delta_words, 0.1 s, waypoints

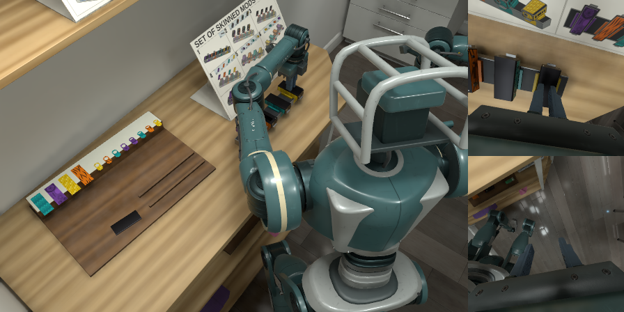R 482 872 832, 0 100 1, 76 -1 65, 50. L 167 1011 1058, 0 100 1, 62 -1 79, 11. Base. Camera 1876, -2 80 60, 100 3 0

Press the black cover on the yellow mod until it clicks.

R down 1 away 2 tipaway 0 L left 3 up 17 near 2 tipaway 0 B500500500
